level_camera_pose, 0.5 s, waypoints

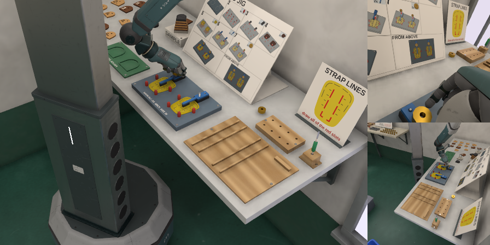R -15 949 1314, 20 91 36, 89 -2 -45, 28, tips 15 18 124, 15 76 125, 7 44 74. Base. Camera 1823, 1 67 74, 100 -2 0
R496737578520591536589498455028t500500500i500500500m500500500 B500500500

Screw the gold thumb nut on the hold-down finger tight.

R494737578504599510600497493033t500495500i500506500
